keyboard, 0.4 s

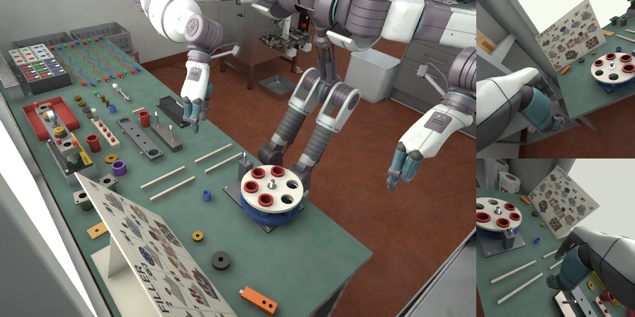R -99 553 783, 0 100 -1, -28 -1 -96, 28, tips 22 25 153, 22 92 155, 9 54 92. L 377 484 497, 0 100 -1, 72 1 69, 28, tips 21 -24 153, 22 -92 155, 9 -54 92. Base. Camera 710, 2 67 75, 100 -3 0

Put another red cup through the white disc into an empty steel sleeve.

R> a76 f11 w61 q13
